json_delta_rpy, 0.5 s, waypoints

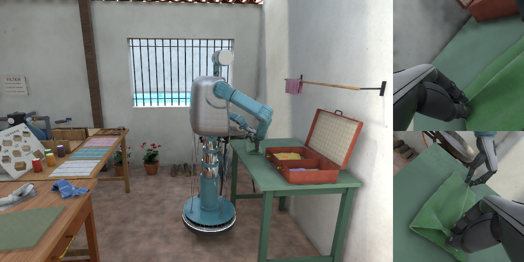R 363 -78 36, 1 0 -100, 31 95 0, 0, tips 18 37 125, 21 53 126, 7 51 126. L 400 129 39, 10 -2 -99, -97 22 -10, 0, tips 16 -37 126, 22 -52 126, 5 -51 126. Base. Camera -273 -1755 682, 9 96 -27, 100 -9 0

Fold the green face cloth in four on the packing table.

{"right": {"position": {"x": 6.4, "y": -1.4, "z": 22.2}, "rotation": {"roll": -0.2, "pitch": 0.3, "yaw": -0.2}, "thumb": {"thumb_x": 0.3, "thumb_y": 32.2, "thumb_z": -14.7}, "index": {"index_x": -1.4, "index_y": -19.0, "index_z": -9.3}, "middle": {"middle_x": -2.9, "middle_y": -11.7, "middle_z": -6.1}}, "left": {"position": {"x": 7.2, "y": -3.2, "z": 20.7}, "rotation": {"roll": -0.6, "pitch": -0.4, "yaw": -0.5}, "thumb": {"thumb_x": 2.5, "thumb_y": -32.6, "thumb_z": -14.7}, "index": {"index_x": -3.6, "index_y": 19.7, "index_z": -9.6}, "middle": {"middle_x": -0.1, "middle_y": 10.3, "middle_z": -5.5}}, "base": {"forward": 0.0, "left": -0.1, "turn_left": 0.0}}
